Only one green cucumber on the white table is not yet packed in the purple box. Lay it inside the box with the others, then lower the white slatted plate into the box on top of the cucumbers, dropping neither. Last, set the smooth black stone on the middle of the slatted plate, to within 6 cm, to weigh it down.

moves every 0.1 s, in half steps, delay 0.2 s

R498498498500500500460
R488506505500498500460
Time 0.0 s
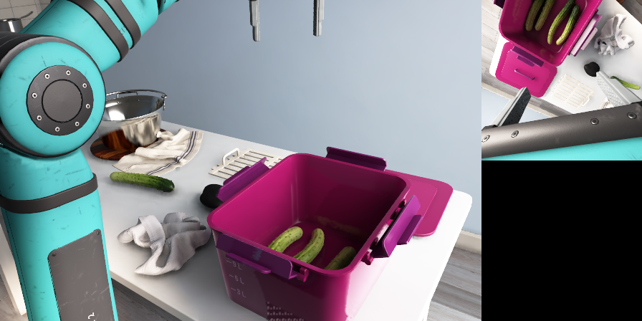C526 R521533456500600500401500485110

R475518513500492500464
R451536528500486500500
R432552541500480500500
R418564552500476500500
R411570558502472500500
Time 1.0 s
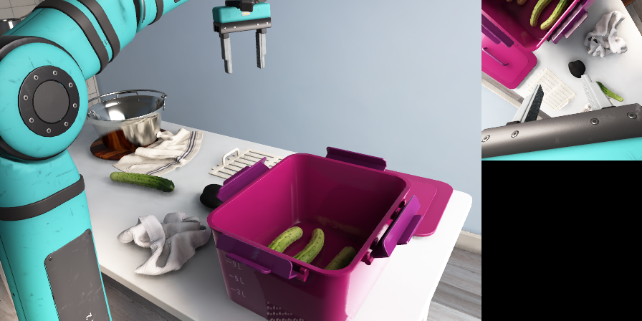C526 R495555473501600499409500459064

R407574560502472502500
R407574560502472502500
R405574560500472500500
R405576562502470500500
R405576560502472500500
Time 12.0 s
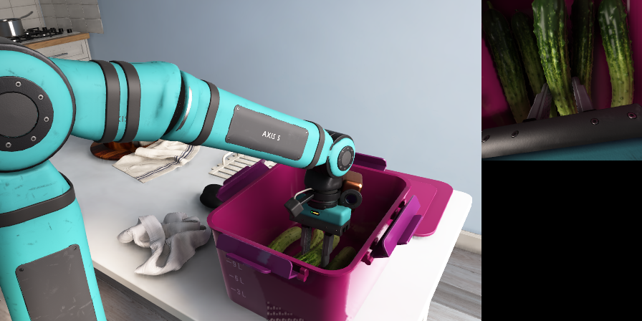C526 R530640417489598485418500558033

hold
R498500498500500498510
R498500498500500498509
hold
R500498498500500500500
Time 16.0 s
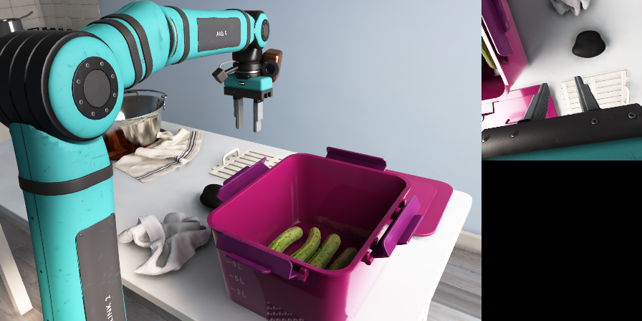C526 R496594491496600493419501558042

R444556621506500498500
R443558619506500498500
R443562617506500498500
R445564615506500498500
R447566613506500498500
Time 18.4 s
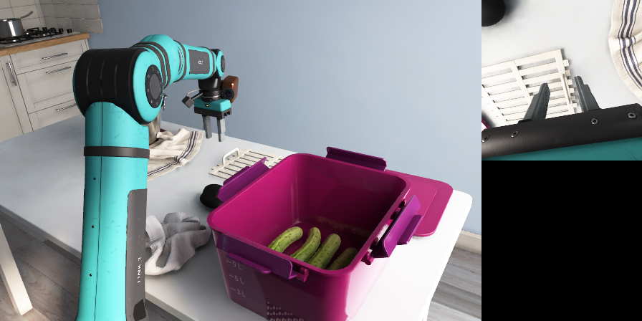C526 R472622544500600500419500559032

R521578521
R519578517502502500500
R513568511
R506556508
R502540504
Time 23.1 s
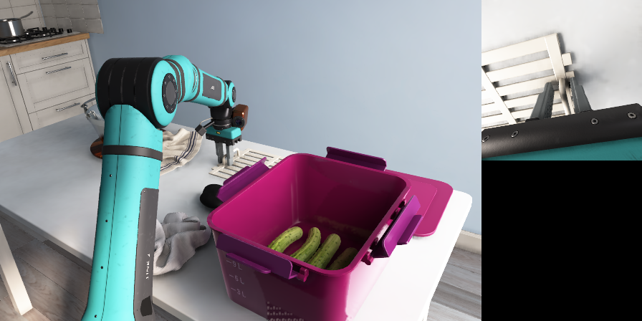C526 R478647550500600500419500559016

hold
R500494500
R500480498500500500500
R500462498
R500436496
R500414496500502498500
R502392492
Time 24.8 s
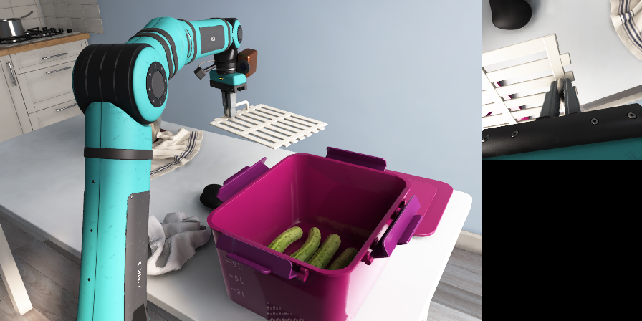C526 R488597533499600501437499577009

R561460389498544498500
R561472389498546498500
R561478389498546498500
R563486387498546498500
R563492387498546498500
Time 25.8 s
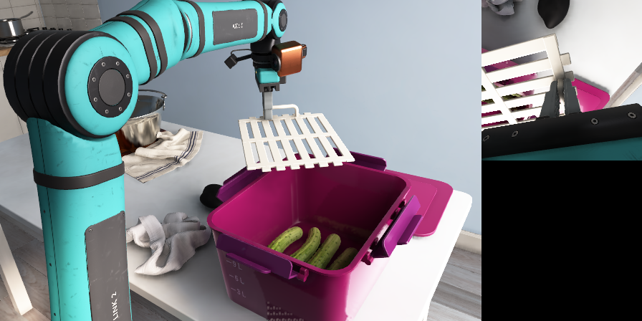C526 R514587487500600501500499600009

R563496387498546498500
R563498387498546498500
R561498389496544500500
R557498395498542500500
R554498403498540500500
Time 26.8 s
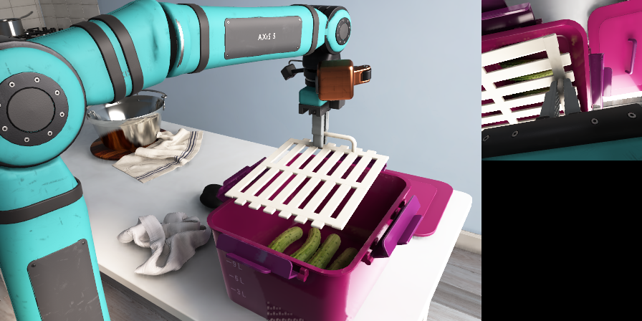C526 R538588446501600501557499582009

hold
hold
R498516498500500498500
R498540498502500498500
R500572498506500496500
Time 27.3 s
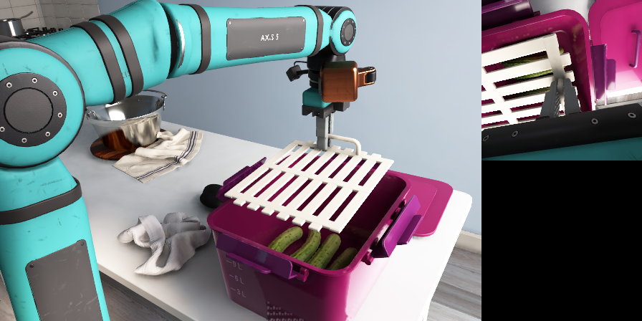C526 R539588445500600500558500581009

R500592500510500494500
R500606500512500489500
R500608500512500489500
R500602498510500492500
R500594498508500496500
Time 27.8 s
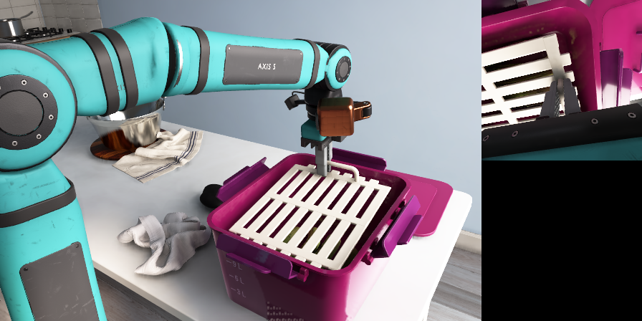C526 R539608446506599508558490581009

R498584498
R498576498500500498500
R498566498
R498558496
R498546496
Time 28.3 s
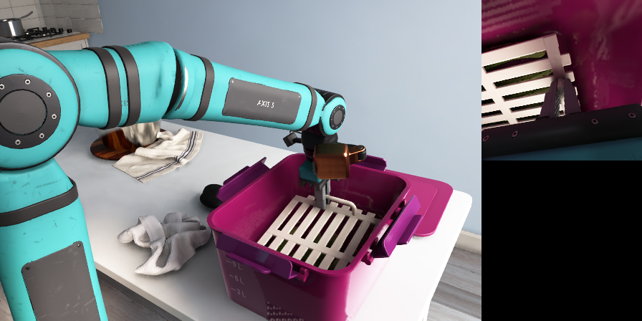C526 R539626446509599512557485581009

R498540498502500500500
R500532500
R500522500
R500512500
hold
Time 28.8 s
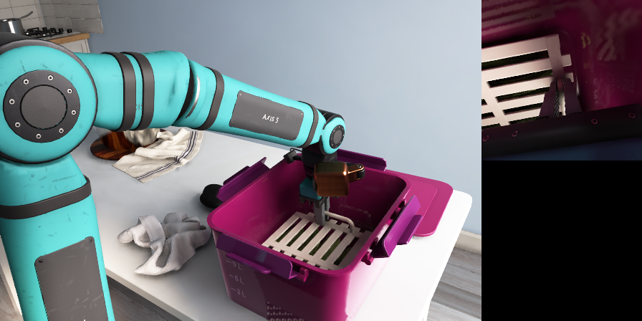C526 R539635445507599510557488581010

hold
hold
R498500498506502496515
hold
hold
hold
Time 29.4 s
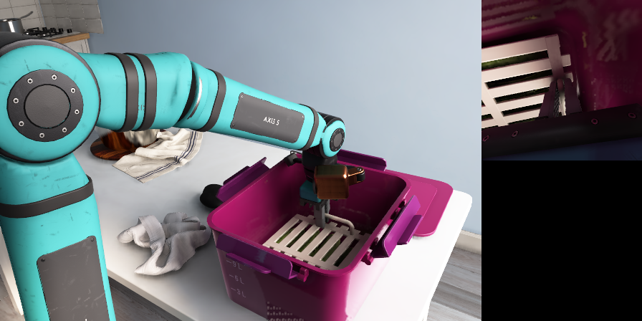C526 R539636445507599510557488581012

R498484498502500500500
R496462494
R492430490500502500500
R485400487498504502500
R479376487494508504500
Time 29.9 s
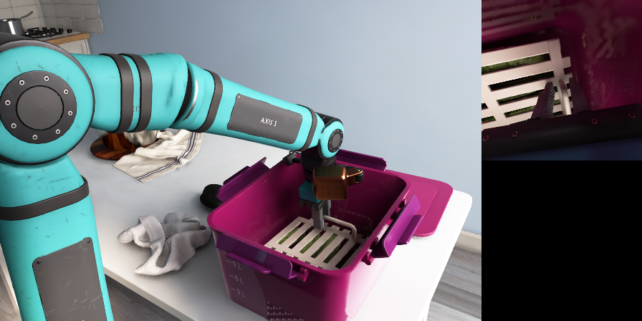C526 R539635445508599512557486581026

R473364487492510506500
R467362487490514508500
R461366488488516511500
R463378488486516511500
R468398491488514511500
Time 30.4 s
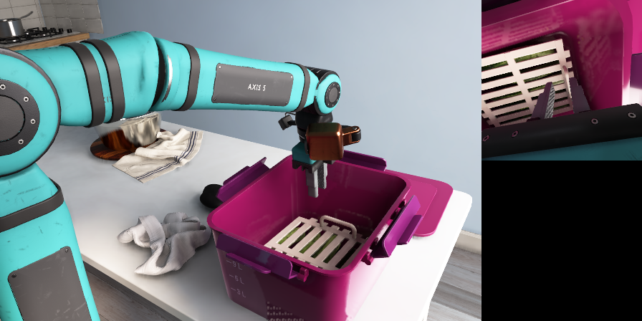C526 R534611443506600508562490578026

R478428493492510508500
R486460497496506504500
hold
hold
hold
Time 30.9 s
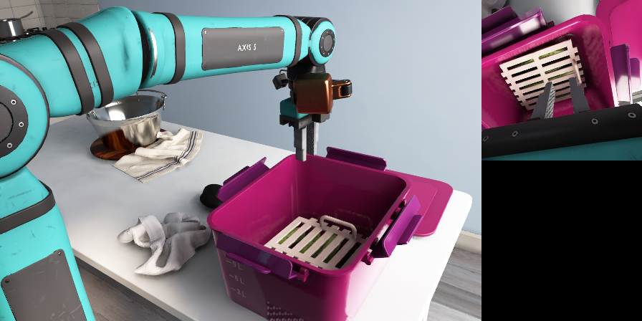C526 R529591441500600500570500572026

hold
hold
R483498513500502500540
R463498532500502500540
R437500557500504500540
R419502574500504500540
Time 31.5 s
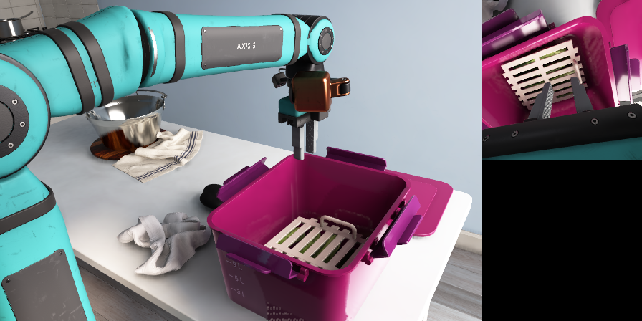C526 R526591444500600500571500571053

R408506584500506500540
R402510591500506500500
R400516593502506502500
R400522593502506502500
R400530591502506502500
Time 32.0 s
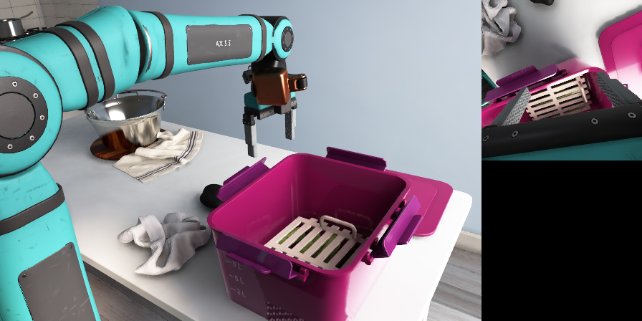C526 R508593461501600499573500568110

R402538591502506500500
R404550589502506500500
R408558586502506502500
R412570580500506502500
R417576576500506502500
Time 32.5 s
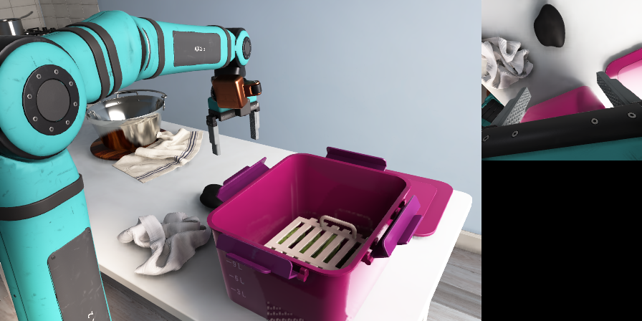C526 R487602481501600500576500565110

R427582567
R437582559502504502500
R450572544
R463556532502504500500
R479532517
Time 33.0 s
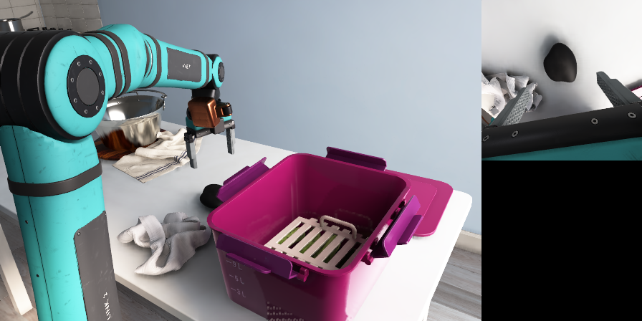C526 R472619495500600499579500562110

hold
hold
hold
R504518490500494500500
R509542482500488500500
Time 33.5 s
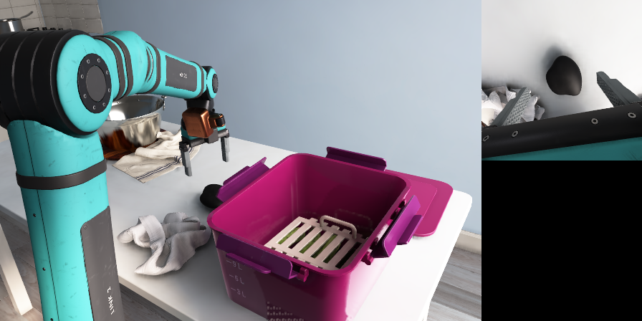C526 R470623498501600500579500561110

R517572473500484500500
R519588471500482500500
R517590473500486500500
R511580479500490500500
R505560488
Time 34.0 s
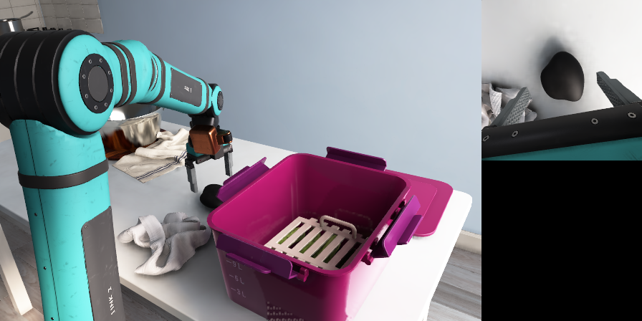C526 R473638493500600500572500569110

R504542492
R502522496
R500508498
hold
hold
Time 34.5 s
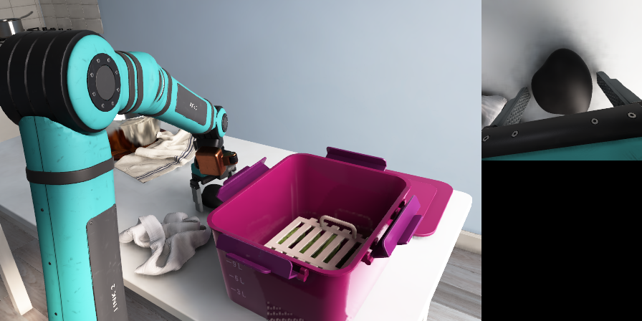C526 R474647492500600500571500570110

hold
R500496498500500500460
R500496498500500500460
R500498498500500500460
R498498498500500500460
R498494498500500500490
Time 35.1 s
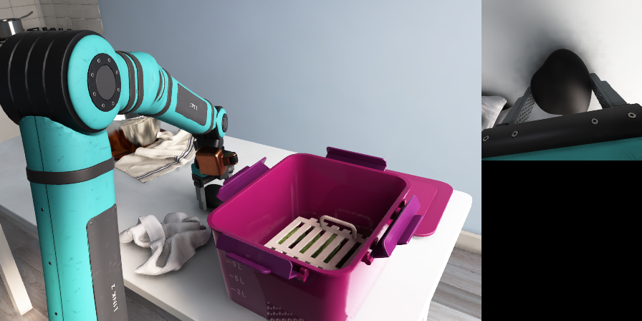C526 R474647492500600500571500570086

R498474498500500500490
R498446498500500500490
R500406496
R504372494502500500500
R507356486
R513352479
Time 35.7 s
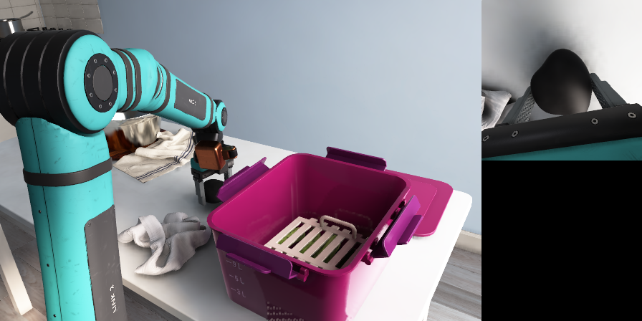C526 R474641492500600499571501570086

R522356465
R532364454
R541374438
R551386426
R560402411
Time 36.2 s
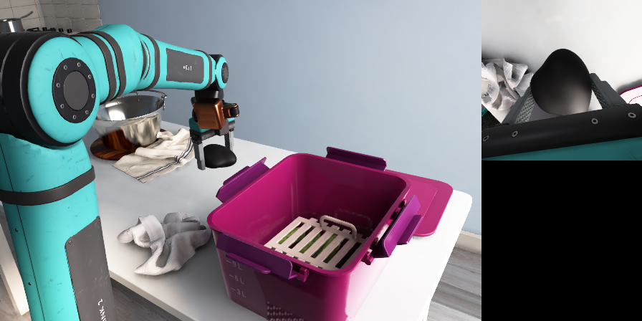C526 R478609485500600500571500570086

R567418401
R573436393
R577452386
R581468384
R583480380
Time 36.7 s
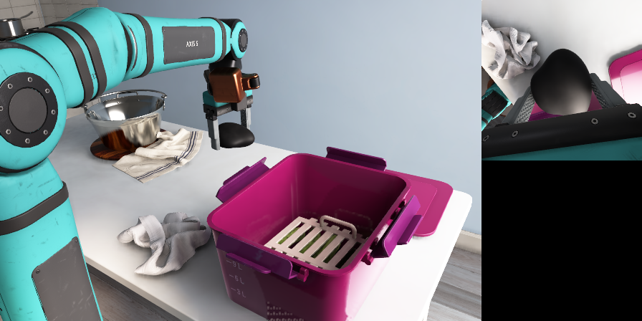C526 R492591466499600500571500570086

R583492380
R583500380
R583506380
R581508380
R579510384
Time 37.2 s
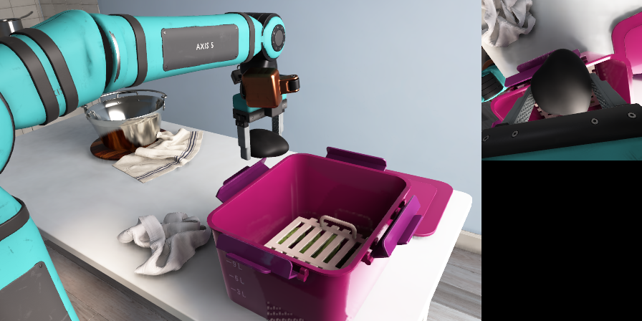C526 R510589441499600500571500570086

R573510393
R560508411
R545506432
R526502461
R513498481
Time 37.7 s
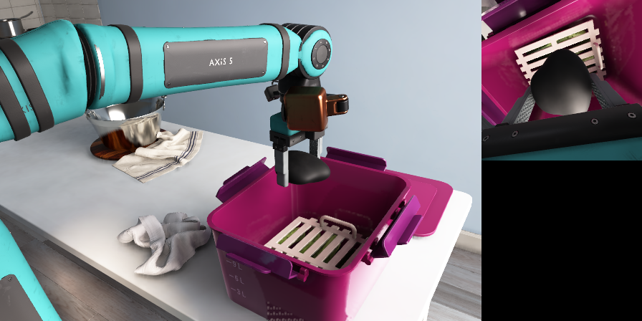C526 R525592419499600500571500570086

R504496494
hold
hold
hold
hold
hold
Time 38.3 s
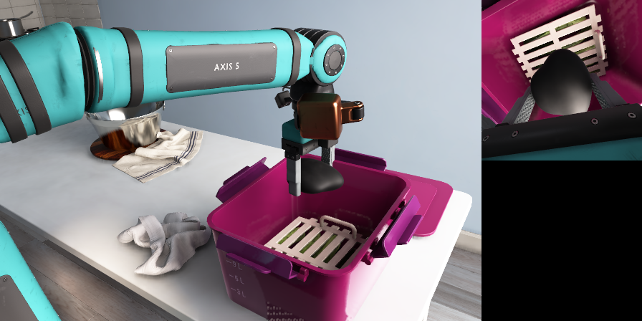C526 R528593416500600500571500570086

R498494498
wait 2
R498518498
R498546498
R498584498
R498604498
R498616498
R498614498
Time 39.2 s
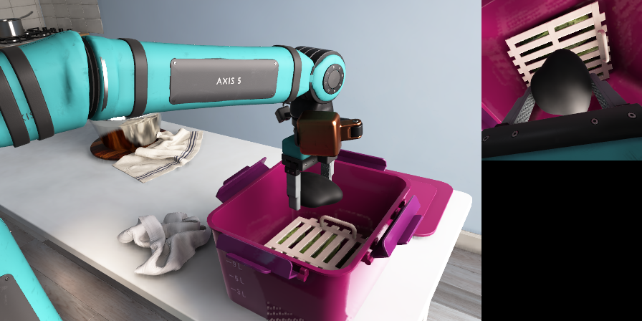C526 R527605416500600500571500570086

R498604498
R498590496
R498572496
R498558496
R498540498
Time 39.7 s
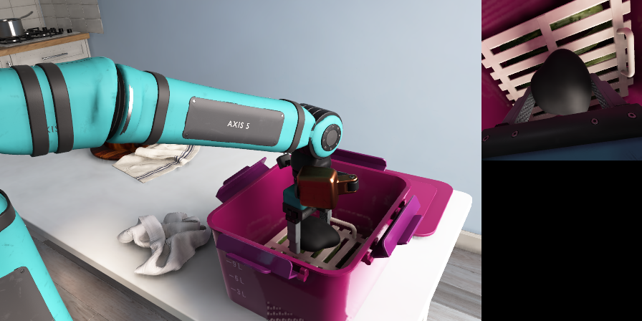C526 R527629416500600500571500570086

R498526498
R500512498
R500502498
hold
hold
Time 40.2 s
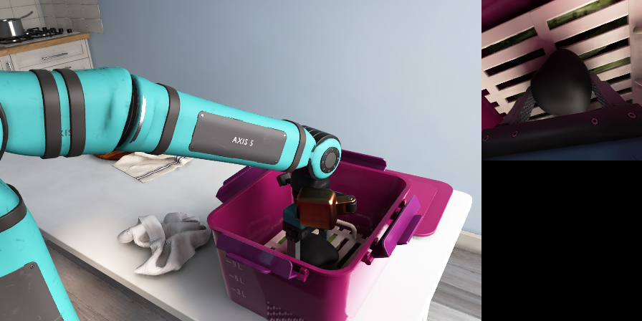C526 R527636416500600500571500570086

R498498498500500500524
hold
hold
hold
hold
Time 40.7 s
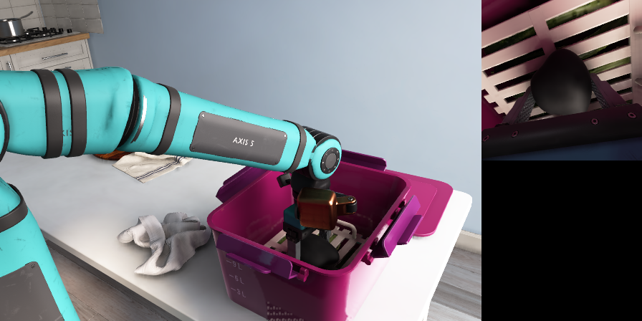C526 R527636416500600499571500570086

hold
R498494500
R498478500
R500458498
R500432498
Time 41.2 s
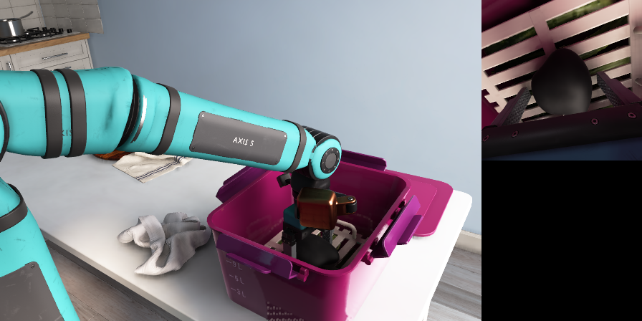C526 R527635416500600500571500570110

R500410498
R498392498
R498382498
R498380498
R498380498
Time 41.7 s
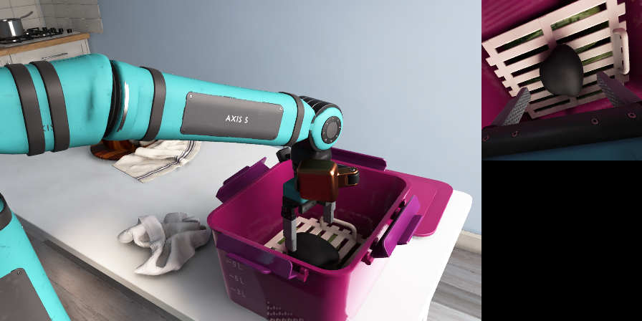C526 R527617416500600500571500570110

R498388498
R500398498
R500420498
R500440498
R498464498
